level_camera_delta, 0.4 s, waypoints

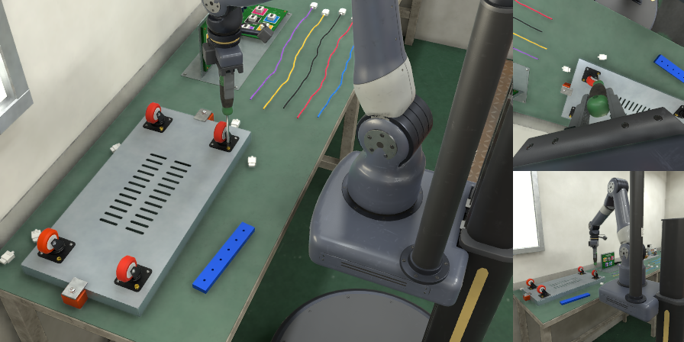R -65 865 1132, 0 100 0, 28 0 -96, 31. Base. Camera 1049, 0 70 71, 100 0 0

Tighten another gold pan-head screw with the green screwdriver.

R499500501501395500490
